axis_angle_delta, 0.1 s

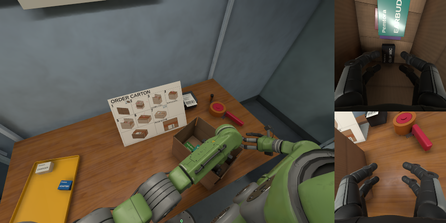R 406 -492 114, 66 33 -68, 22 -94 -25, 56, tips 18 -36 146, 18 36 147, -18 36 147, -18 -36 147. L 324 -302 90, -1 -8 -100, 62 -78 5, 45, tips 18 30 146, 18 -30 147, -18 -30 147, -18 30 146. Base. Camera 108 -18 803, 63 -11 -77, -18 -98 0

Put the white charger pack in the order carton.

right position: 0.0 0.0 0.0; rotation: -0.98 0.06 -0.21 0.1; gripper: 5.5; thumb: 0.0 -0.1 0.0; index: 0.0 0.0 0.0; middle: 0.0 0.0 0.0; ring: 0.0 0.0 0.0
left position: 1.7 1.0 5.1; rotation: -0.49 -0.12 0.86 7.0; gripper: 5.0; thumb: 0.0 0.2 0.0; index: 0.0 -0.2 0.0; middle: 0.0 -0.2 0.0; ring: 0.0 0.2 0.0
base: 0.0 0.0 0.0
